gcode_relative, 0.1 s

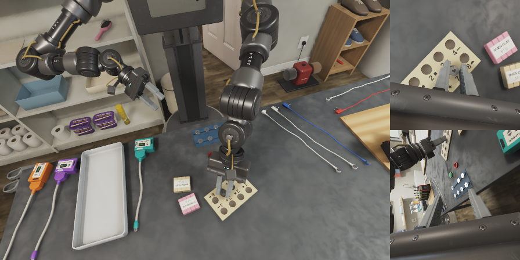R 438 -128 980, 59 64 -49, -8 -56 -83, 50. L 758 38 870, 40 -24 -88, -50 -86 0, 18. Camera 973 -19 1479, -61 1 -79, 14 99 -10

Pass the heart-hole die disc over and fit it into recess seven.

T2 G91 G1 X0.4 Y0.0 Z-1.3 A0.0 B0.0 C0.0 S16.5
